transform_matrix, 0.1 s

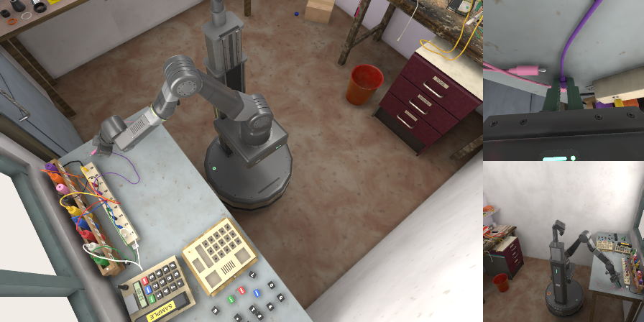R -209 -638 17, -31 -53 -79, 87 -50 0, 10. Base. Camera 617 -469 1155, -34 23 -91, 60 80 -2
matrix: 0.392 0.868 -0.305 -0.209 0.686 -0.497 -0.532 -0.638 -0.613 -0.001 -0.790 0.017; gripper: 0.010
base: 0.000 0.000 0.000

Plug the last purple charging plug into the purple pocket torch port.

matrix: 0.396 0.866 -0.306 -0.209 0.682 -0.500 -0.533 -0.638 -0.615 0.002 -0.789 0.020; gripper: 0.000
